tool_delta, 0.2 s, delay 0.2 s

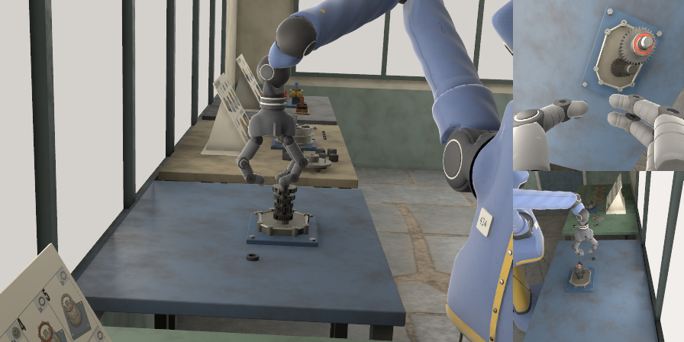R 48 421 1718, 1 100 1, 97 -1 25, 30, tips 0 -27 159, 15 25 160, -15 26 160. Base. Camera 567, 1 22 97, 100 -3 0

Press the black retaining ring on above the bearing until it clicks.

R427454550500499500501t500500500i500500500m500500500 B500500500
